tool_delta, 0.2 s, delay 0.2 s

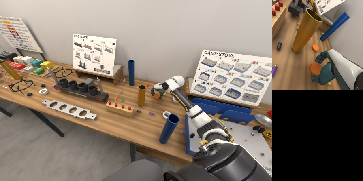R 167 587 554, 0 100 0, -67 0 74, 43, tips 16 16 124, 24 74 125, 6 75 125, -10 40 60, -21 39 54. Base. Head -28 42. Camera 658, 1 69 72, 100 -1 0

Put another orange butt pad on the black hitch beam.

R500497405500500505485t501512498i499494499m500493499r500501497l500500498 B500500500
